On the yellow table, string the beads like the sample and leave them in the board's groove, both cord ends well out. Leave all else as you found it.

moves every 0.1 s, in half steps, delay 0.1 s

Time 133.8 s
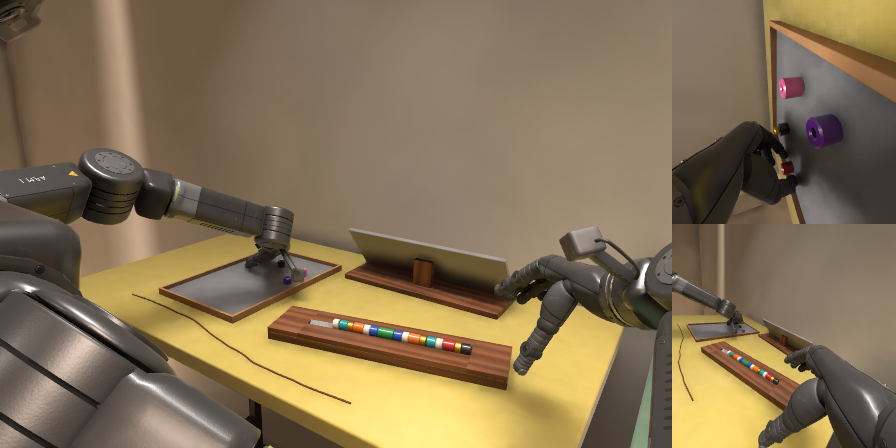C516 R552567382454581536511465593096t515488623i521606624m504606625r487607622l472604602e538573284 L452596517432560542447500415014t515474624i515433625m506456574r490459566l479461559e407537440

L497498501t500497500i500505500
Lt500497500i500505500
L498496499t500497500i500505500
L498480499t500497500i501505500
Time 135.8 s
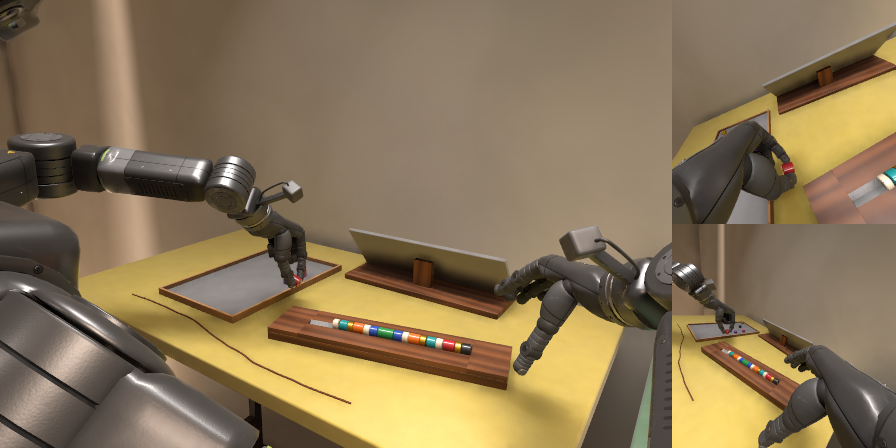C516 R552567382454581536511465593096t515488623i521606624m504606625r487607622l472604602e538573284 L482583457524597491459502409007t515470625i516441625m506456571r490459563l478460557e381529445

L545526406473494452500
L539532423478496463500
L531532444485498472500
L516524470
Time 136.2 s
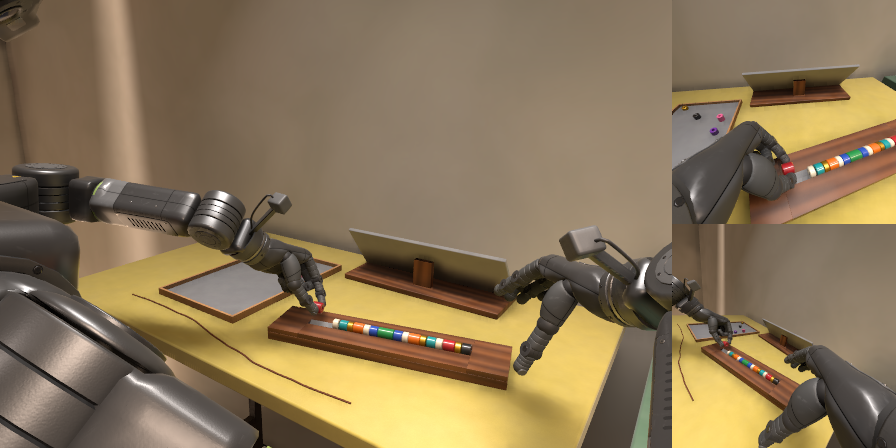C516 R552567382454581536511465593096t515488623i521606624m504606625r487607622l472604602e538573284 L491587441549584478462498408007t515470625i516441625m506456571r490459563l478460557e380541445

L506512487497500493500e506512499
L505504496e507500500
L508502495e512500500
L508502495e510502499
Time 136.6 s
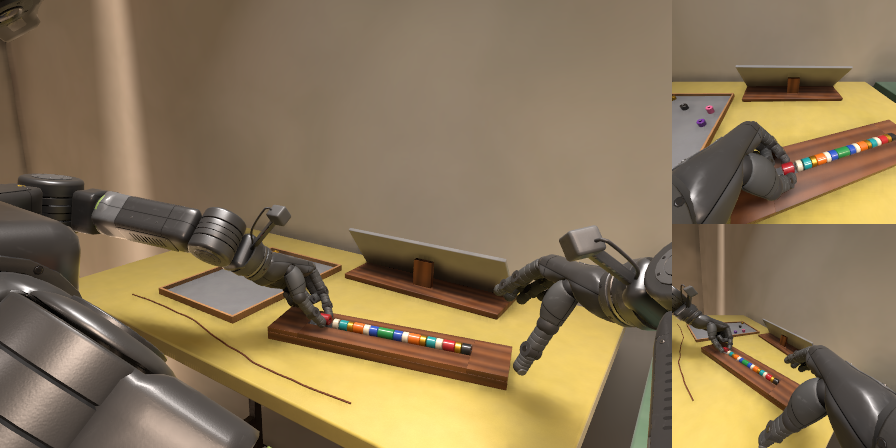C516 R552567382454581536511465593096t515488623i521606624m504606625r487607622l472604602e538573284 L494591437555580475462498408007t515470625i516441625m506456571r490459563l478460557e381545445

L504500498
hold
hold
hold
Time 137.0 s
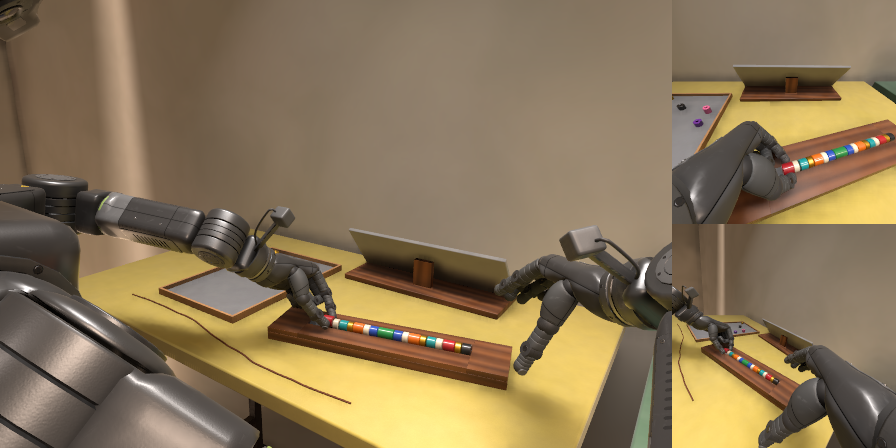C516 R552567382454581536511465593096t515488623i521606624m504606625r487607622l472604602e538573284 L495591436555580475462498408007t515470625i516441625m506456571r490459563l478460557e383545445

L499498502
L500498504
hold
hold
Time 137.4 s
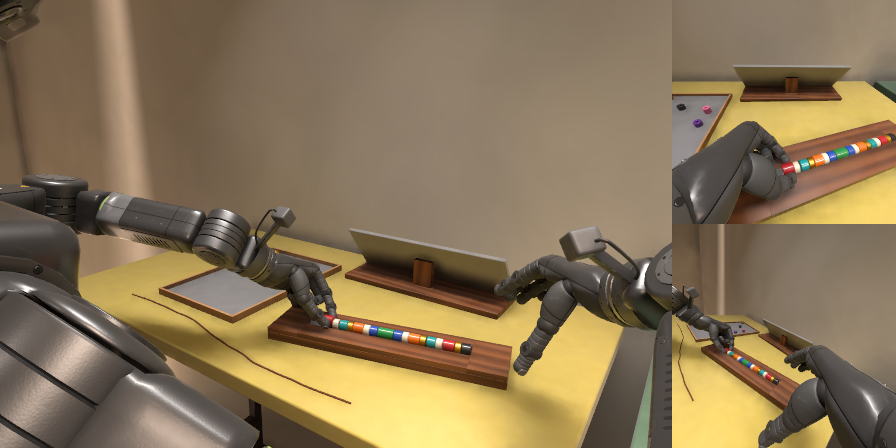C516 R552567382454581536511465593096t515488623i521606624m504606625r487607622l472604602e538573284 L496591437555580476462498408007t515470625i516441625m506456571r490459563l478460557e383545445

hold
L498496499501500503500t501498499i500501500
L498496499503500507500t500499500i500501500
Lt500501500i500499500
Lt500502500i500498500
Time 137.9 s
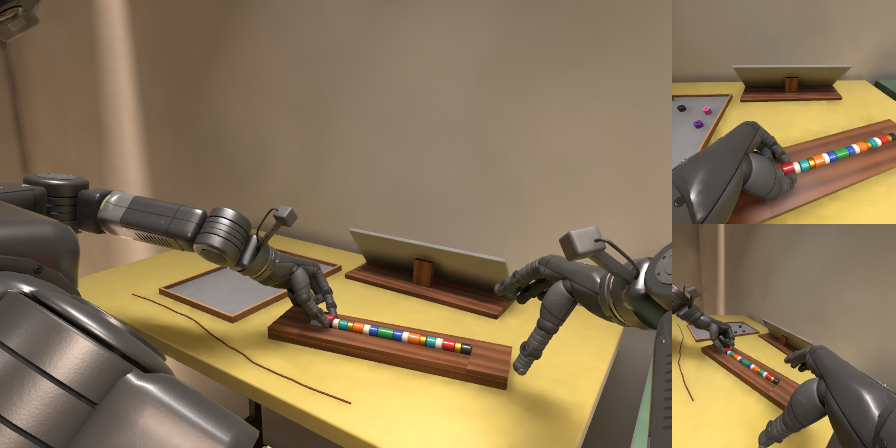C516 R552567382454581536511465593096t515488623i521606624m504606625r487607622l472604602e538573284 L496591437553581476462498408007t515470625i516440626m506456571r490459563l478460557e384545445

Lt500503500i500497500
Lt500503500i499497500
L498488499t500507500i499491500m500500501r500500501l500500501
L497476501i499490500m500500502r500500502l500500502
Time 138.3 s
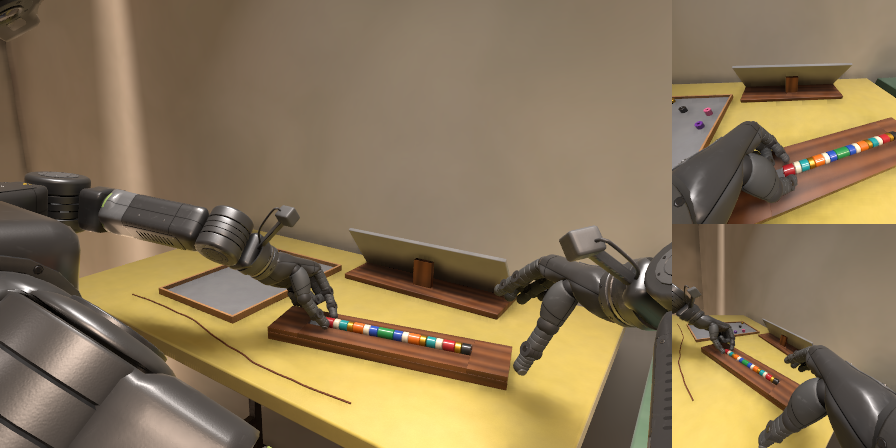C516 R552567382454581536511465593096t515488623i521606624m504606625r487607622l472604602e538573284 L496591437552582477462498408011t515474625i516438625m506456571r490459563l478460557e384544445

L495462508505504503500i500492500
L490458524510508506500m500500502r500500502
L484464549520514510500e486460503
L476480568528520515500l501501501e482460503
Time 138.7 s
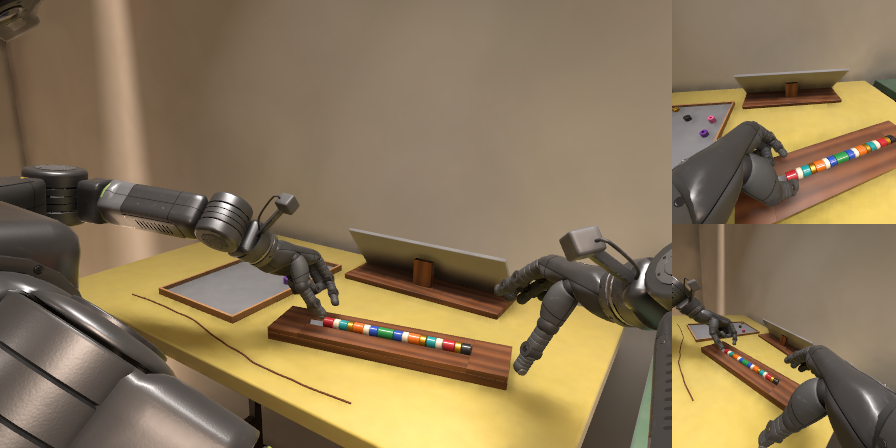C516 R552567382454581536511465593096t515488623i521606624m504606625r487607622l472604602e538573284 L495585439550584478460500409022t515479625i515428625m506456573r490459565l478460558e383540445

L468490589538528522500t501499500
L465492601543532525500
L463494604546532524500
L463496604546532524500e482474498
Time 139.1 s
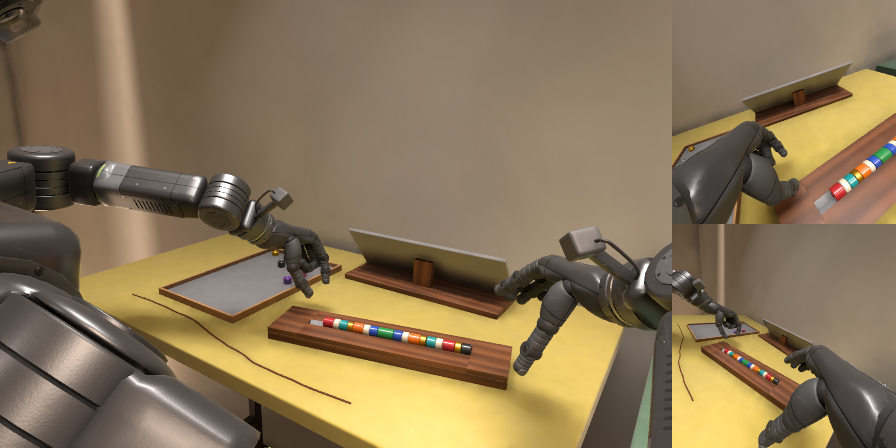C516 R552567382454581536511465593096t515488623i521606624m504606625r487607622l472604602e538573284 L489583456535593491443514419022t515479625i515428625m506456574r490459566l479461559e379533445

L462498601545534526500e489474498
L463496604547534527500e494480499
L461500603546534524500e496486500
L461500603546534524500e498486499
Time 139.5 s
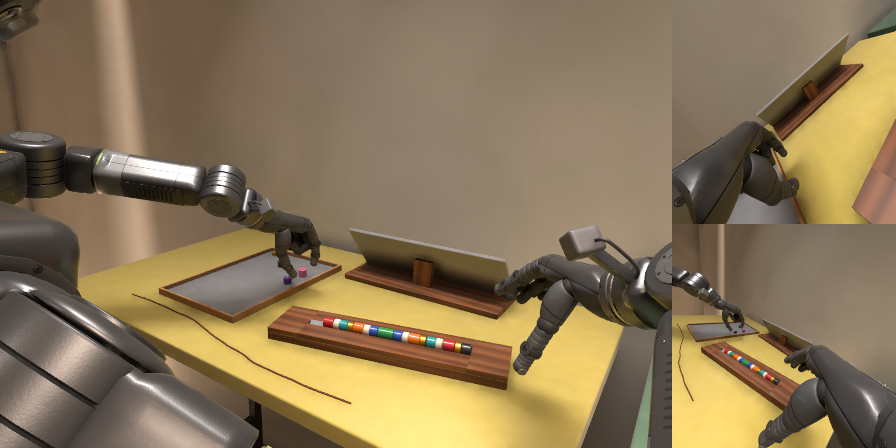C516 R552567382454581536511465593096t515488623i521606624m504606625r487607622l472604602e538573284 L482583477519597515423524440021t515478625i515428625m506456574r490459566l479461559e376528445

L459500602546532524500
L459500602548532525500
L459502602547534527500
L462502601545534526500
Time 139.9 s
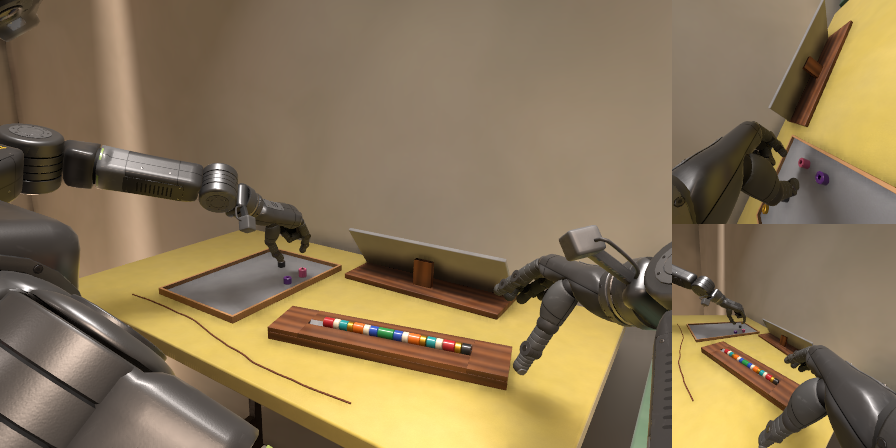C516 R552567382454581536511465593096t515488623i521606624m504606625r487607622l472604602e538573284 L474583499509590542409524467021t515478625i515428625m506456574r490459566l479461559e375526445

L465500594543530522500
L468502581538526519500
L469506575535524520500e510544504
L470516573533524519500e510572504
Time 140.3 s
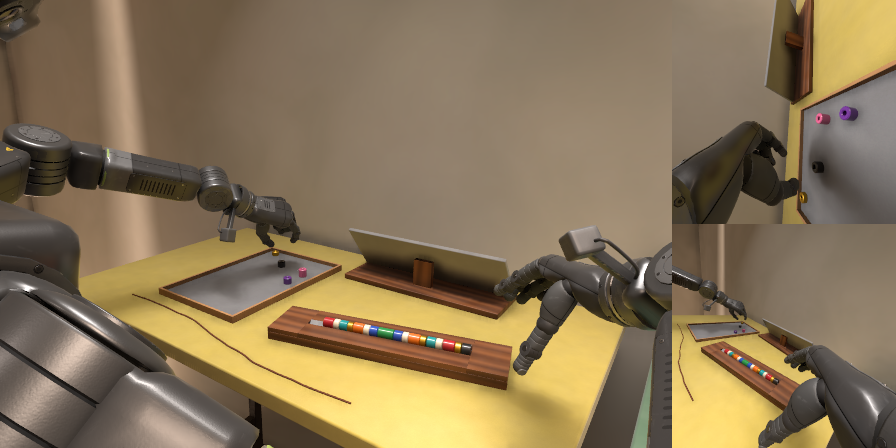C516 R552567382454581536511465593096t515488623i521606624m504606625r487607622l472604602e538573284 L467583519507576564401515493021t515478625i515428625m506456574r490459566l479461559e378527445

L471526569532522517500e513590501
L476532553525518513500e517580496
L480532535518512509500e519560496
L490522515510508506500e515534495
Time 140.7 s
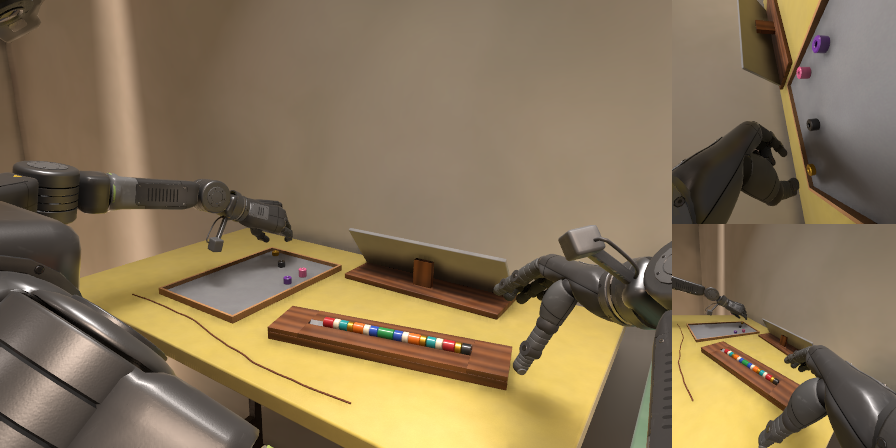C516 R552567382454581536511465593096t515488623i521606624m504606625r487607622l472604602e538573284 L462588533509564577400503509021t515478625i515428625m506456574r490459566l479461559e380542445

L498508503
hold
hold
hold
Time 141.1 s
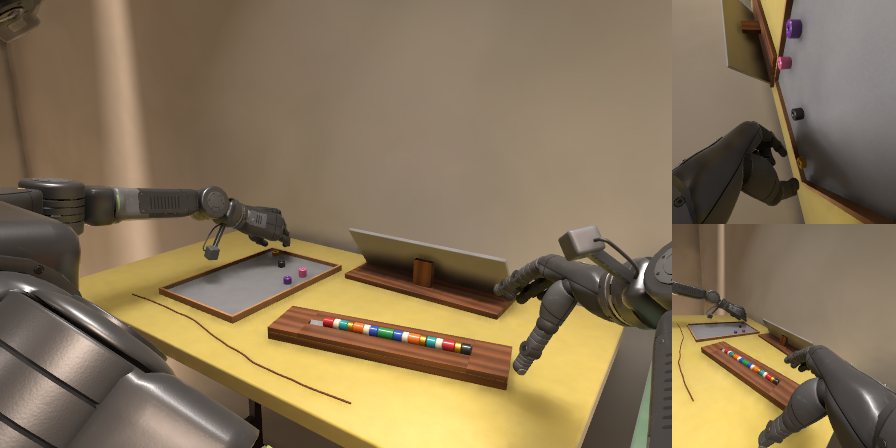C516 R552567382454581536511465593096t515488623i521606624m504606625r487607622l472604602e538573284 L461591535510560579401500512021t515478625i515428625m506456574r490459566l479461559e382546445

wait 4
L498512496t500494500i500505500
L498526496
L498530496t500494500i500505500
L499520497t500495500i500505500
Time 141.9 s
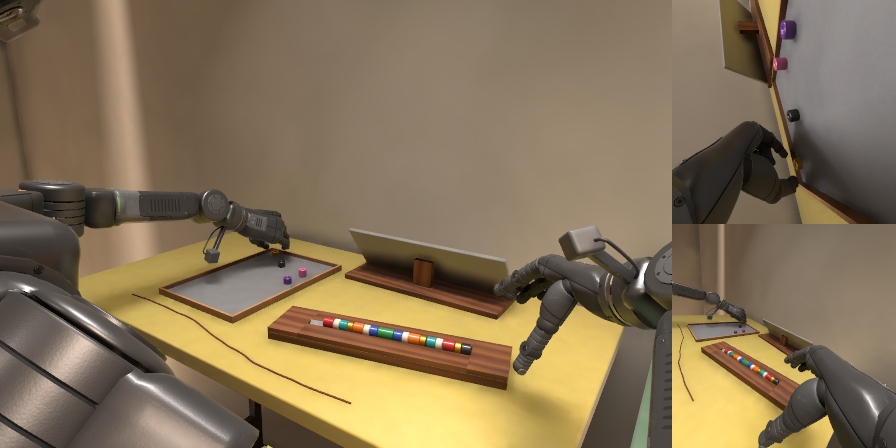C516 R552567382454581536511465593096t515488623i521606624m504606625r487607622l472604602e538573284 L461594535510561579401500512015t516474625i515431626m506456574r490459566l479461559e382548445

Lt500495500i500505500
Lt500495500i500505500
Lt500494500i500506500
L498500499t500494500i500506500
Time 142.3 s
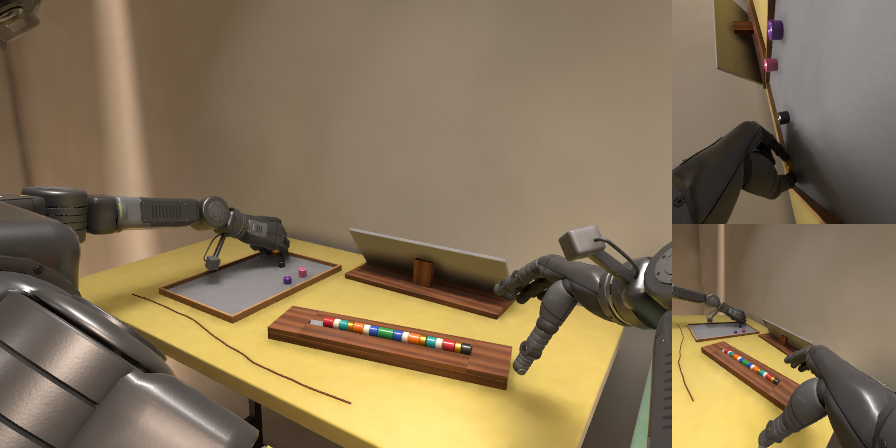C516 R552567382454581536511465593096t515488623i521606624m504606625r487607622l472604602e538573284 L461596535510560579401500512007t515469625i515437626m506456574r490459566l479461559e382550444

Lt501497499i501504499
L498498499t501496498m500500498r500500498l500500499
L497482498m500500497l500500498
L498462496498498499500r500500498
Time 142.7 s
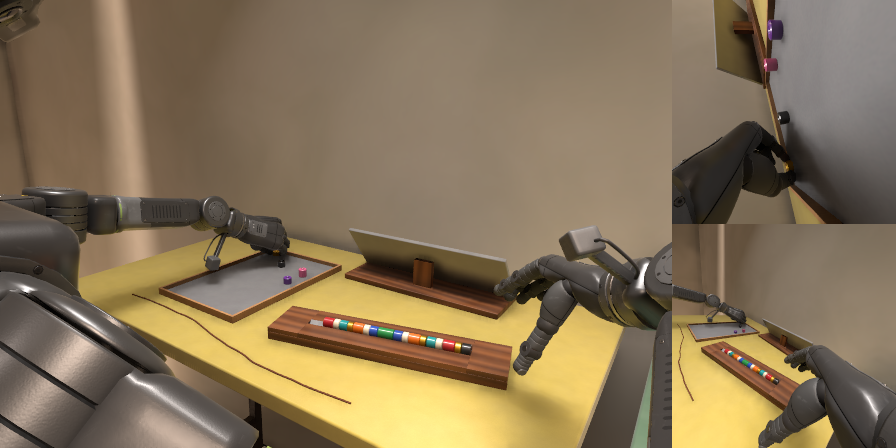C516 R552567382454581536511465593096t515488623i521606624m504606625r487607622l472604602e538573284 L461596535510560579401500512005t515467625i515438626m506456574r490459565l479461559e383550444

L502438489498496496500t500497499m500501498r499500498l500499498
L506430475490492494500
L513442454481486488500e478436505
L518466433470480484500
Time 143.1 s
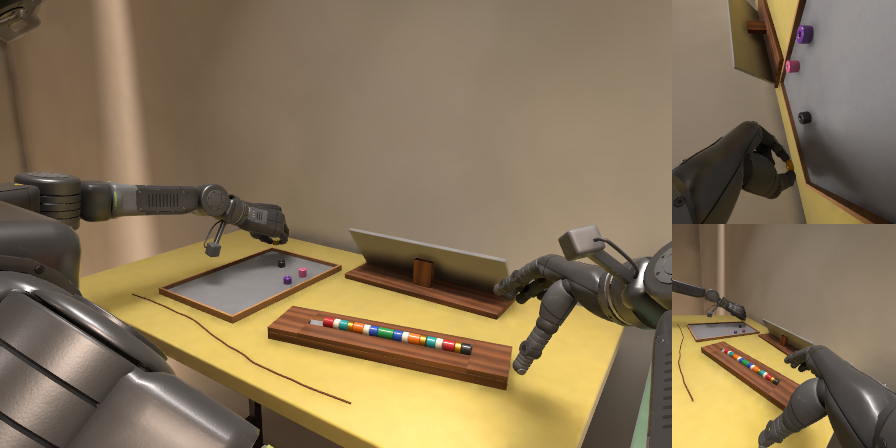C516 R552567382454581536511465593096t515488623i521606624m504606625r487607622l472604602e538573284 L462587533509562578400502510005t515467624i516438626m506456571r490459563l479460557e379543445

L521486418463476479500e476462501
L523492415460474477500e477484500
L524494409458470476500
L527492404457468475500
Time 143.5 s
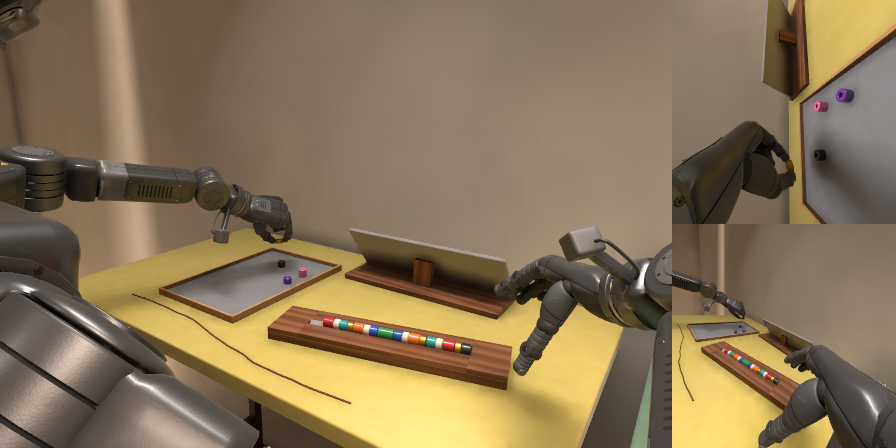C516 R552567382454581536511465593096t515488623i521606624m504606625r487607622l472604602e538573284 L465583520507575566401513496005t515467624i516438626m506457571r490459563l478460556e374534445

L528492399453466473500
L528494399453468473500
L527496401453468473500
L527496401452468475500
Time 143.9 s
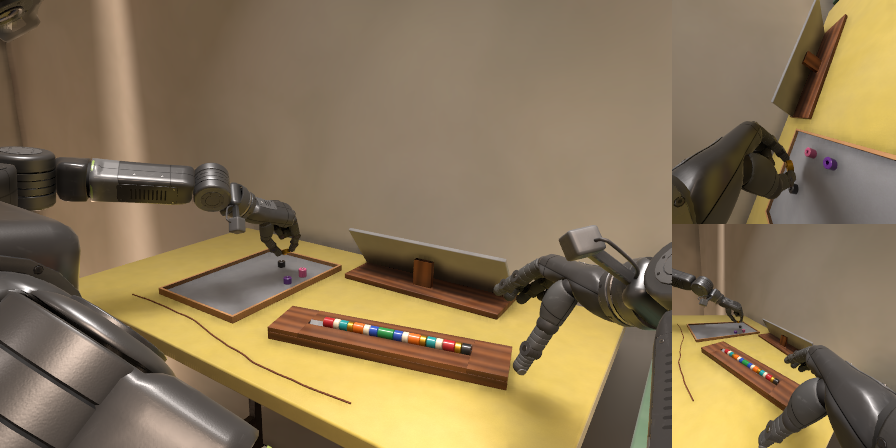C516 R552567382454581536511465593096t515488623i521606624m504606625r487607622l472604602e538573284 L472583498511591540410526466005t515467624i516438626m506457571r490459563l478460556e371535445

L525496400452468475500e500510500
L525498400453468473500e500512500
L525498400453468473500
L523500399452468475500
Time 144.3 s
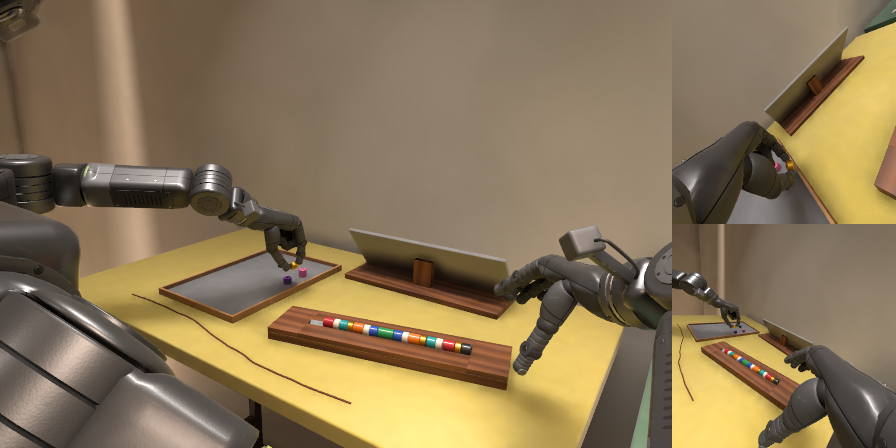C516 R552567382454581536511465593096t515488623i521606624m504606625r487607622l472604602e538573284 L477583480520597516422526442005t515467624i516438626m506457571r490459563l478460556e370537445

L522500401454468476500
L523504399454468476500
L526512403457468475500e518534497
L526522406458470476500e524540496
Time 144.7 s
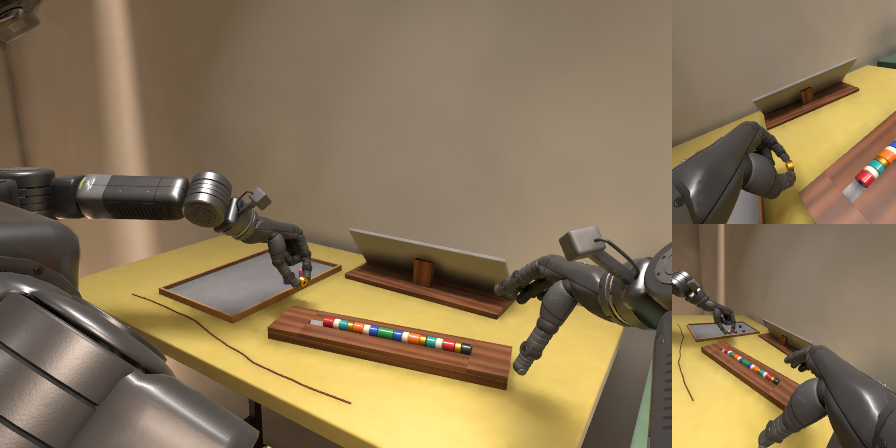C516 R552567382454581536511465593096t515488623i521606624m504606625r487607622l472604602e538573284 L483583457538592490444514418005t515467624i516438626m506457571r490459563l478460556e371543445

L525528423465476480500e522544495
L520534442474484486500e520544494
L512526465485490490500e515530495
L506514483
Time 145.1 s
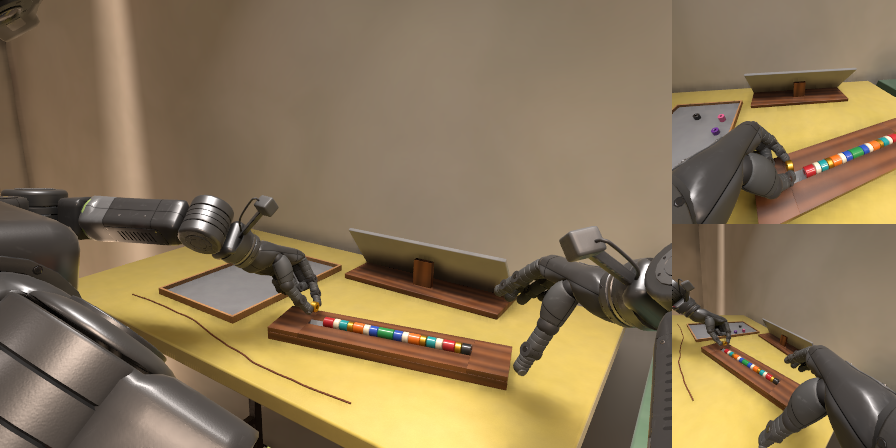C516 R552567382454581536511465593096t515488623i521606624m504606625r487607622l472604602e538573284 L489588441553582477460500408005t515467624i516438626m506457571r490459563l478460556e375551444

L504504493
L508502495
L508504495
L505502496
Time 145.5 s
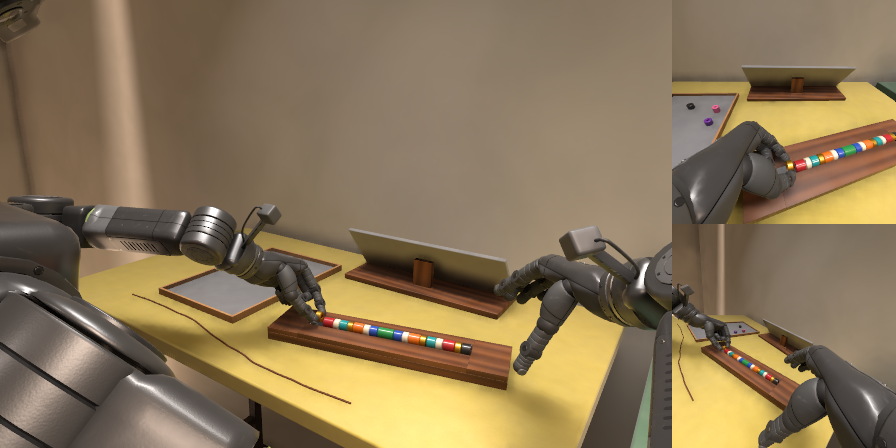C516 R552567382454581536511465593096t515488623i521606624m504606625r487607622l472604602e538573284 L491590438555580476462498408005t515467624i516438626m506457571r490459563l478460556e377553444

hold
hold
hold
hold
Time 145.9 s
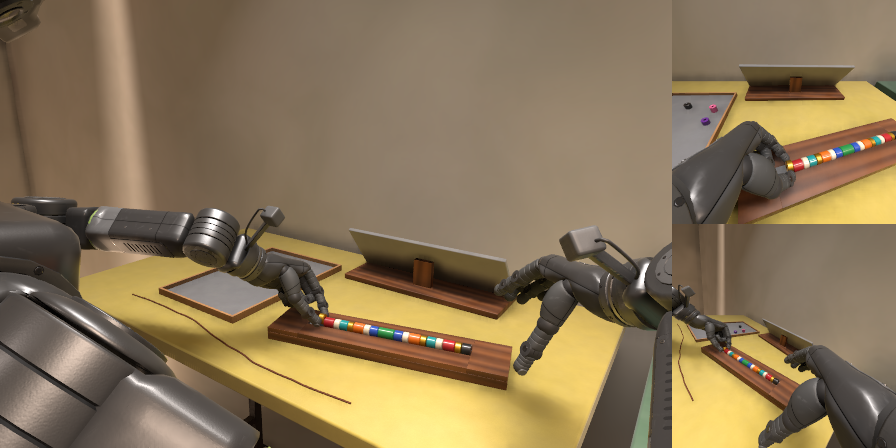C516 R552567382454581536511465593096t515488623i521606624m504606625r487607622l472604602e538573284 L492591437555580476462498408005t515467624i516438626m506457571r490459563l478460556e378554444

L497498501
L496498502
hold
hold
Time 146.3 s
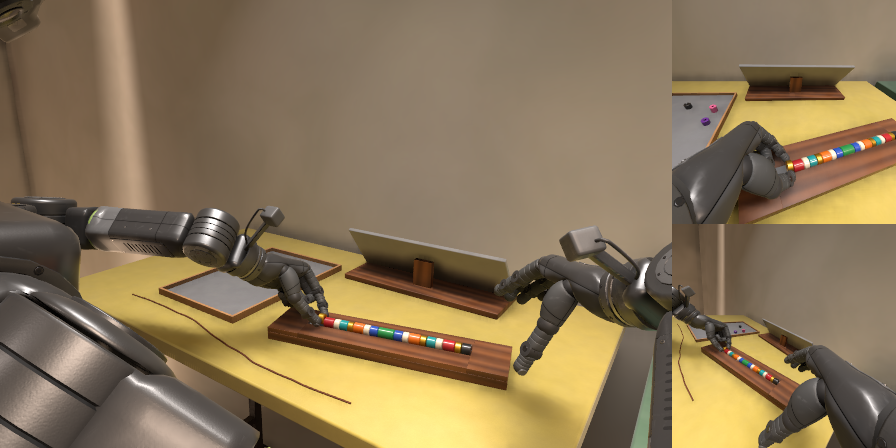C516 R552567382454581536511465593096t515488623i521606624m504606625r487607622l472604602e538573284 L492591438555580476462498408005t515467624i516438626m506457571r490459563l478460556e378554444

hold
L500498500501500503500t501498499i500502499
L500498500503500507500t500499500i500501500
Lt500501500i500499500
Lt500501500i500498500
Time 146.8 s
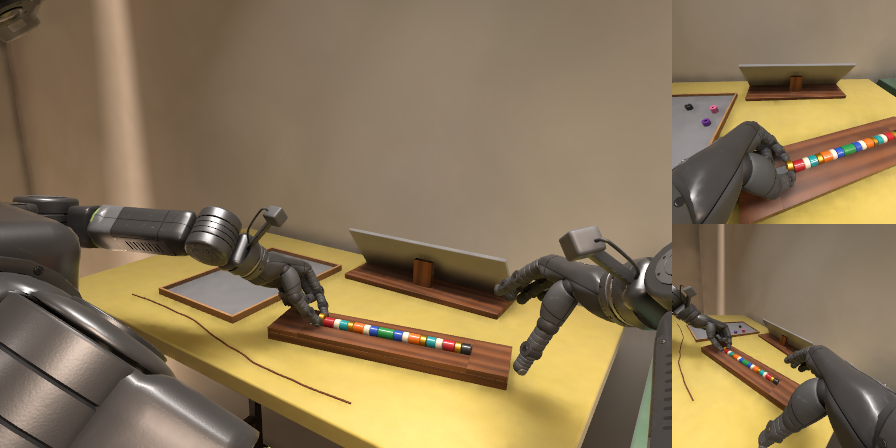C516 R552567382454581536511465593096t515488623i521606624m504606625r487607622l472604602e538573284 L492591438553582476462498408006t515468624i516438626m506457571r490459563l478460556e379553444

Lt500502500i500498500
L498494499500500500500t500503500i500497500
L498486499t500507500i499494500m500500501r500500501l500500501
L497474501t500509500i499492500m500500502r500500502
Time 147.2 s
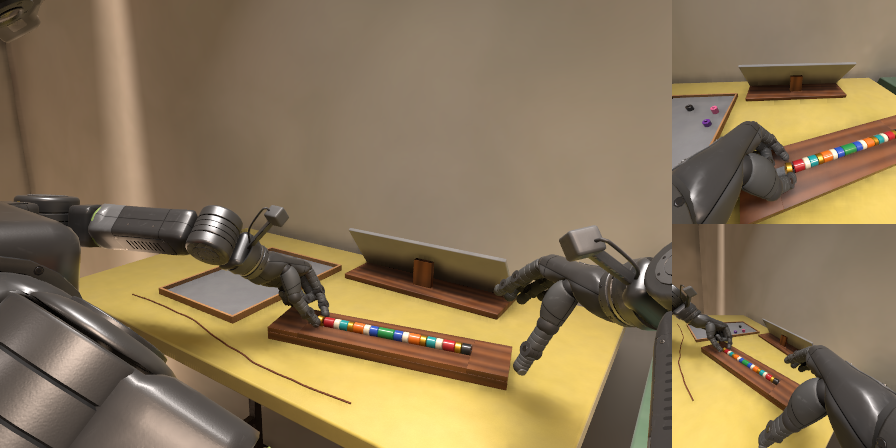C516 R552567382454581536511465593096t515488623i521606624m504606625r487607622l472604602e538573284 L492591438552582477462498408010t515471624i516435626m506457571r490459563l478460557e379553444

L495464508502500504500m500500502l500500502
L492458521508502510500m500500502r500500502
L488466542515506521500
L483478560521508530500m500500501l501501501e513450506
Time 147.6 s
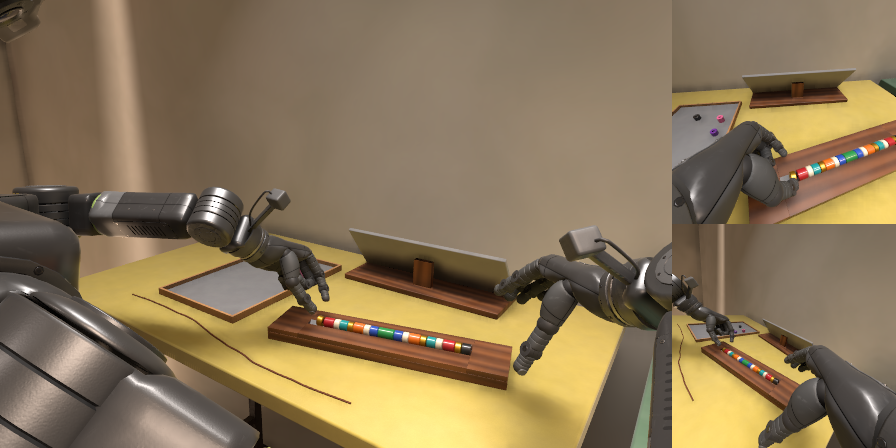C516 R552567382454581536511465593096t515488623i521606624m504606625r487607622l472604602e538573284 L491584441549585479461500408021t515479624i515428626m506457573r490460565l478460559e380549444

L477490578526510538500r500500501e517448503
L476492587530512542500
L475494593532514544500
L475496593533514545500
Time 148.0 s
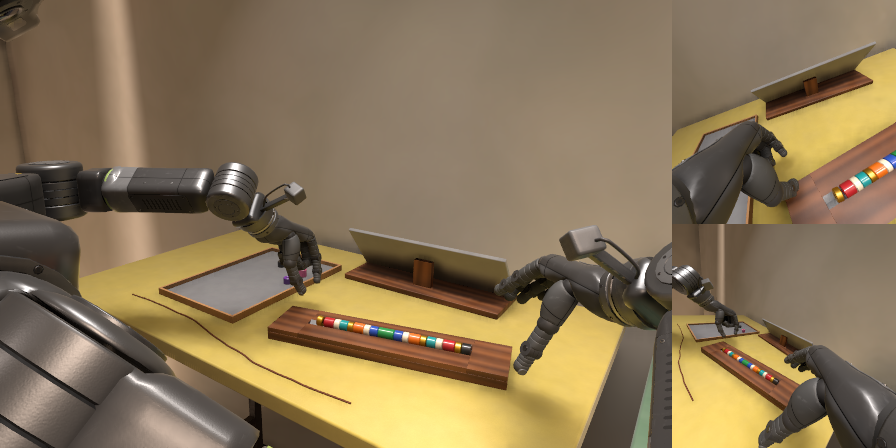C516 R552567382454581536511465593096t515488623i521606624m504606625r487607622l472604602e538573284 L486583457523597493454505412022t515479624i515427626m506457574r490460566l479461559e383539445

L475498593533512545500
L474498590533512545500
L473498592532512546500e540474492
L474500590532512546500e541476491
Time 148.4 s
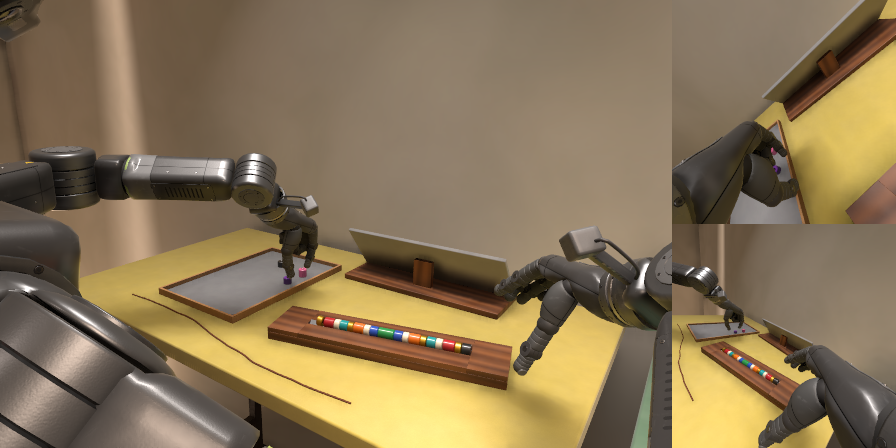C516 R552567382454581536511465593096t515488623i521606624m504606625r487607622l472604602e538573284 L480583476492599514444507418022t515479624i515427626m506457574r490460566l479461559e389534445

L475500593535514546500
L474502590533514545500
L472504593533514545500
L471508591533512545500
